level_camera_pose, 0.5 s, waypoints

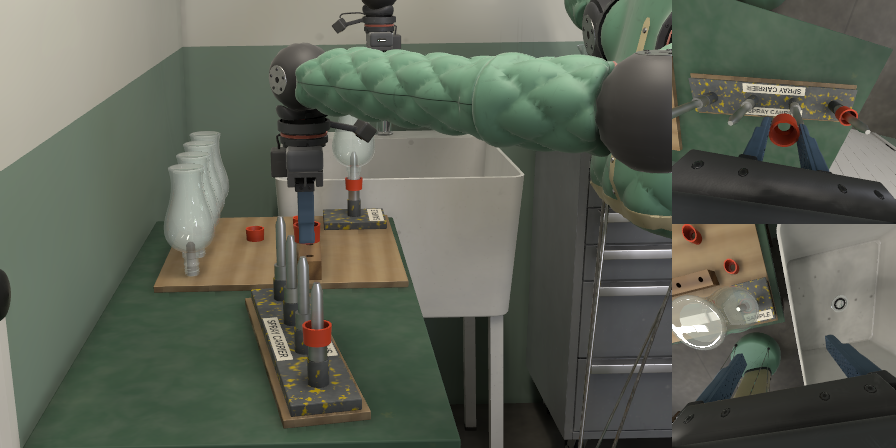R 89 272 2013, 0 100 0, -5 0 100, 110. L -45 359 1242, 0 100 1, 4 1 -100, 36. Base. Camera 553, 0 27 96, 100 1 0
R522568753500600500495500600110 L489590561500600501504501400036 B500500500

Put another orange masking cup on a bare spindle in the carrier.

L487591554500600500504500400033 B500499500
